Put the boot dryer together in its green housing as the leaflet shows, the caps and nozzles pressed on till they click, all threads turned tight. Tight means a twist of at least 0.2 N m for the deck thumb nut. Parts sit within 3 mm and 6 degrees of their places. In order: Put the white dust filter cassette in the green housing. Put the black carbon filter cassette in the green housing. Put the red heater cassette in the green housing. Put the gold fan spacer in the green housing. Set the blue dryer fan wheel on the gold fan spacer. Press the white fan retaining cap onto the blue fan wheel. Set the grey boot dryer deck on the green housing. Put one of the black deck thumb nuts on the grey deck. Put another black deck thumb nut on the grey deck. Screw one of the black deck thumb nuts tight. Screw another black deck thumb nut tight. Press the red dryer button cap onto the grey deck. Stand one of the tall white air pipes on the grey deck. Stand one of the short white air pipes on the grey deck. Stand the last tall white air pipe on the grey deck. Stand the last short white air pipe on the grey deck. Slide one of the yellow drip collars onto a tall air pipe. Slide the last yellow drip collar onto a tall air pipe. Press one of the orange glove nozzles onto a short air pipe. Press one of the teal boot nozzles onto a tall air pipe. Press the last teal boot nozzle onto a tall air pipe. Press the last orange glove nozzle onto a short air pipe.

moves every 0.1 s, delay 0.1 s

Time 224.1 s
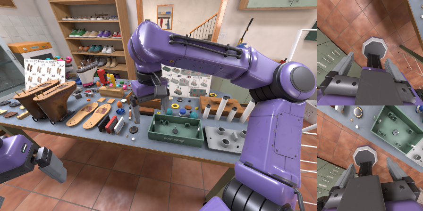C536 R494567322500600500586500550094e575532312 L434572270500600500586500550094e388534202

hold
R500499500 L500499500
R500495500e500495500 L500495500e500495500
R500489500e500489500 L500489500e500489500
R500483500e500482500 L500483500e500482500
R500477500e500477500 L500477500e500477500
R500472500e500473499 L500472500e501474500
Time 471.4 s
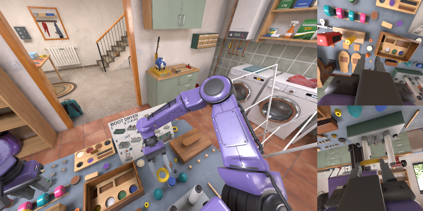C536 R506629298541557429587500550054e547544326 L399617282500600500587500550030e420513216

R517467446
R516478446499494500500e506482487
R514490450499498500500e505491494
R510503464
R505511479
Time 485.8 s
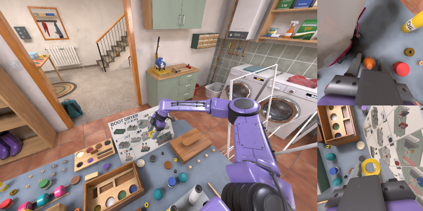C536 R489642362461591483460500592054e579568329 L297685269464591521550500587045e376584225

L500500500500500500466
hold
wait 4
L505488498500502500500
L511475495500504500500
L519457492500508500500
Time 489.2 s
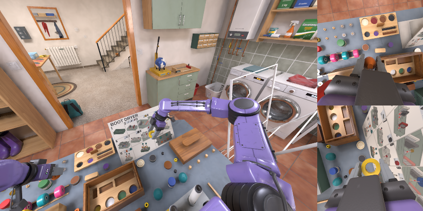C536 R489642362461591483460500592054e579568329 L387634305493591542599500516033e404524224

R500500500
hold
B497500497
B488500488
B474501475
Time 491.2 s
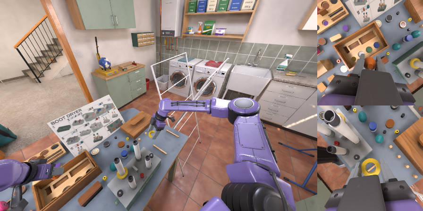C537 R489642362462591483460500592054e580568328 L388634305494591542599500515033e404524223

hold
hold
hold
hold
hold
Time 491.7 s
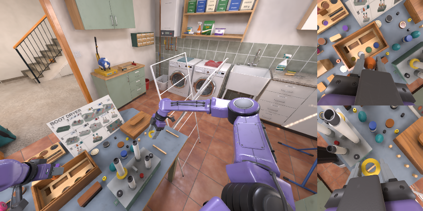C536 R489642362461591483460500592054e579568329 L387633305493591542599500516033e403524224

hold
hold
R500488499
R498476498
R495459494
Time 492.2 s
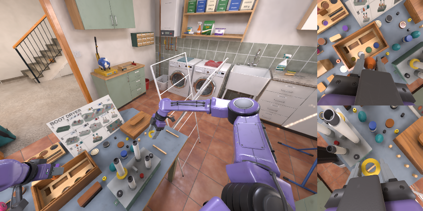C536 R489641362461591483460500592054e579568329 L387633305493591542599500516033e404524224

R490449488
R482448479
R474455469
R466469461e487483500
R461483455e482485502
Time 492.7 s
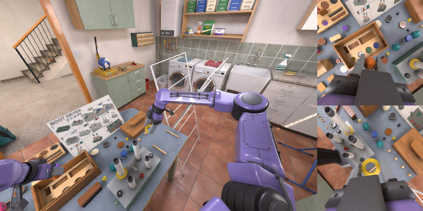C536 R484623356461591484460499592054e579560327 L387633305493591542599500516033e403524224

R461495456e479489504
R465503459
R475509470
R484512481
R493510491
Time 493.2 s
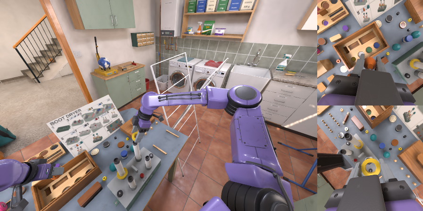C536 R469620339462591483460500592054e571555328 L387634305493591542599500516033e404524224

hold
hold
hold
hold
R500501500
R500503500
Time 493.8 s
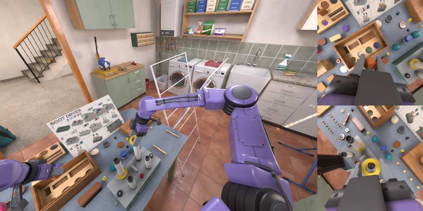C536 R467622337461591483460500592054e569555329 L387634305494591542599500516033e404524224

R500505500
R500507500
R500507500
R500507500
R500506500500501500500
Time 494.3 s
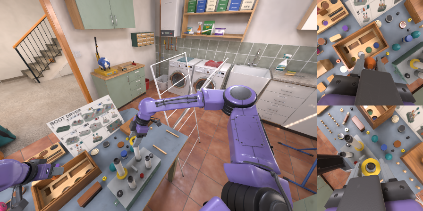C536 R467625337461591483460500592054e569555329 L387634305494591542599500516033e404524224

R500507500
R500507500
R500507500
R500506500
R500506500
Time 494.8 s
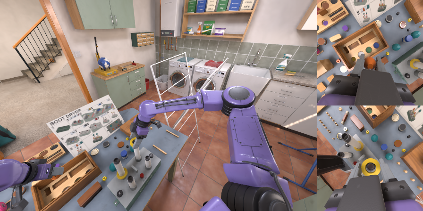C536 R467627337461591483461500592054e568556330 L387634305493591542599500516033e404524224

R500506500
R500506499
R500505500
hold
R500502500
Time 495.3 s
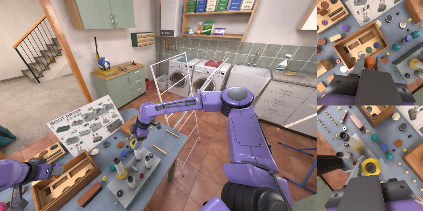C536 R467630337461591483461500592054e568557330 L387634305493591542599500516033e404524224

hold
hold
hold
R500504500499500503508
R500508500498500506500
R501510500496500510500
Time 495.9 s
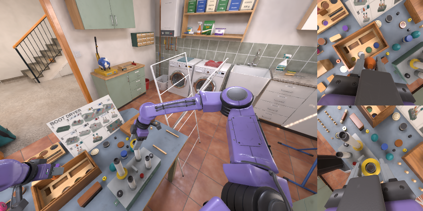C536 R467631337460590483460500592054e569559330 L387634305494591542599500516033e404524224

R501509500494500513500
R500508500493500515500
R500506500493500516500
R500506500493500516500
R500507500493500515500
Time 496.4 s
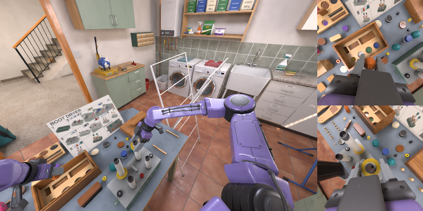C536 R467634337446580476460500592055e575566330 L387633305494591542599500516033e404524224

R500514500494500513500
R500522501496500510500
R500533501498500507500e503526501
R501541500
R501545500
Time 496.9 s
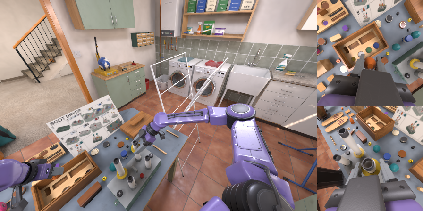C536 R467641337433568471460500592054e580576330 L387633305493591542599500516033e404524224

R501544500
R500535500
R500525499
R500517500
R501513500
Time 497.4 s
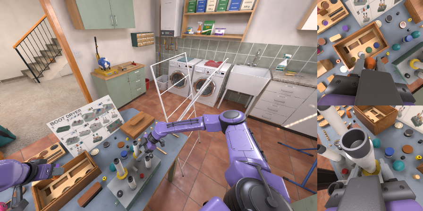C536 R467658337432567471460500592054e577585331 L387634305493591542599500516033e404524224

R500508500
R500504500
hold
hold
R500500500500500499510 L509493502
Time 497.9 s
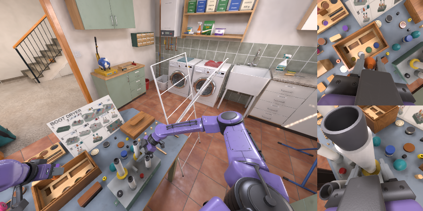C536 R467661337432567471460499592054e576586331 L387634305493591542599500516033e404524224

R501497500 L519486505
R503489502500500500500 L536479509
R509480505500500500500 L549477512
R520475515501502497500 L559477514
R529476523502504494500 L559480513
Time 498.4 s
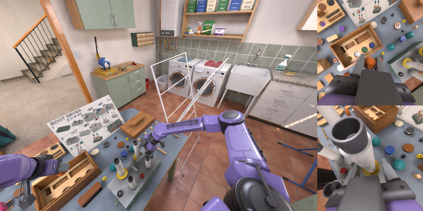C536 R469657338432567471460500592064e579583330 L399627308493591542599500516033e415518226

R525483521502504494500 L543487509e520493501
L523494505e495502495
Le475508491
Le466512490
L498500500e463514489
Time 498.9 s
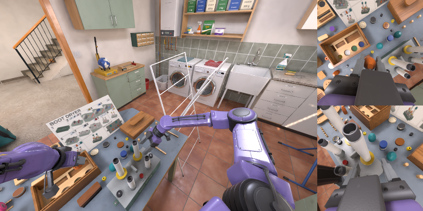C536 R476651344435571475464500593064e582579328 L413623311493591542599500516033e417517225

Le460519489
Le457524488
Le454529488
L499500500500500500500e453535488
Le454541489
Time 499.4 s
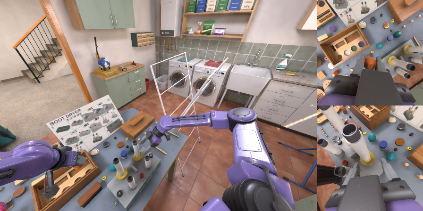C536 R476651344435572475464500593064e582579328 L413623311494591542599500516033e401525221

L499500500e457545490
Le461548491
Le465550493
R507499508502504495503 L510497503e478537501
R518498523505510485500 L529491508e497513516
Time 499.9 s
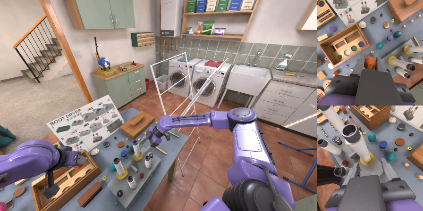C536 R476651344435572475464500593064e583579328 L413623311494591542599500516033e381547217

R528498535507515477500 L549486512e515491530
R532498540507517474500 L562483515e526479538
R529500537506515479500e491480502 L566484515e532476539
R522500530504510486500 L565485515500501500500e535477538
R513500520 L564487515e538480538
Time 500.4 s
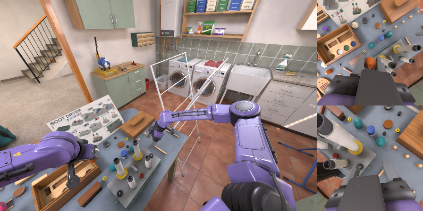C536 R486651357455589492483500599067e581570328 L433617316493591542599500516033e391540231

R506500510 L564489516e541483537
L566493516e544487537
L566497515e546491537
L565505515e547497536
L563514515e548502536
